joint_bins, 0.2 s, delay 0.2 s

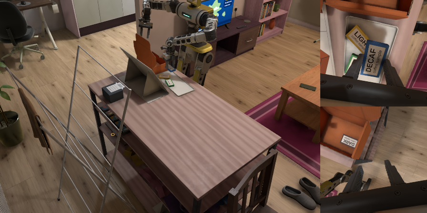R joints 67 72 -63 133 78 -75 26, 390 -220 1041, 35 23 -91, 55 -84 0, 50. L joints 99 46 -113 102 93 -73 -43, 445 210 960, 0 0 -100, -99 12 0, 46. Torso joints 472. Base. Camera 1604 1644 2058, -46 -63 -63, -80 60 -1

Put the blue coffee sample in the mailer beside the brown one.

127 128 128 128 127 129 128 116 124 98 136 116 131 125 151 103 129 128 128 128
